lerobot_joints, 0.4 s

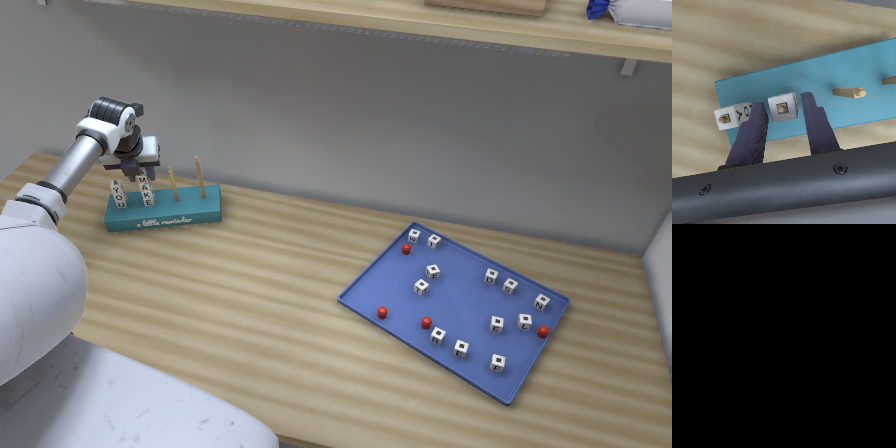R joints -70 95 84 62 99 75 -24, 826 451 124, 35 21 -91, 51 -86 -1, 32. Torso joints 570. Base. Camera 91 -289 867, 69 26 -68, 36 -93 2
{"j1.pos": -69.6, "j2.pos": 94.5, "j3.pos": 84.3, "j4.pos": 62.1, "j5.pos": 98.7, "j6.pos": 75.2, "j7.pos": -24.2, "grip.pos": 29, "t1.pos": 569.5, "forward.pos": 0.0, "left.pos": 0.0, "turn_left.pos": 0.0}

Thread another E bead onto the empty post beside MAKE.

{"j1.pos": -69.0, "j2.pos": 97.2, "j3.pos": 82.9, "j4.pos": 61.6, "j5.pos": 97.1, "j6.pos": 77.7, "j7.pos": -24.2, "grip.pos": 29, "t1.pos": 569.5, "forward.pos": 0.0, "left.pos": 0.0, "turn_left.pos": 0.0}
